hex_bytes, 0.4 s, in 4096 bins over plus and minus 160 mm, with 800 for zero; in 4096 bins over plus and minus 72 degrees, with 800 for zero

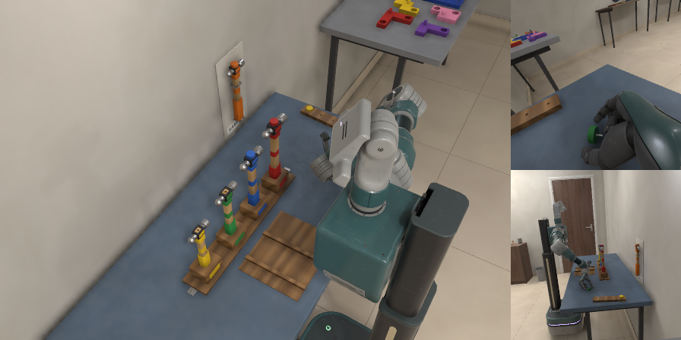R 257 1283 1217, -10 64 76, 99 1 12, 27, tips 14 18 124, 15 75 125, 7 43 73, -10 41 64, -22 39 57. Base. Camera 1304, -3 74 67, 100 4 0

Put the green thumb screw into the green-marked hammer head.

8228057EB802689805B8B8008008008008008008008008007FE80380D80080580D800800800
